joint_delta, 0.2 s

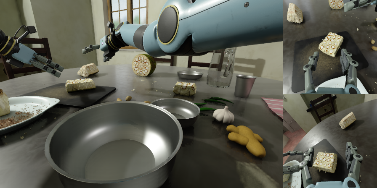R joints 84 -7 22 40 -40 153, 890 -39 178, 77 52 -37, 43 -85 -30, 89. L joints 78 2 35 42 -71 124, 822 128 121, 51 -61 -61, -78 -63 -2, 65. Torso joints 265. Camera 171 -30 218, 89 -31 -33, -33 -95 0

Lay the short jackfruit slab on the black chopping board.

R479548544517420457515 L505519513484495502539
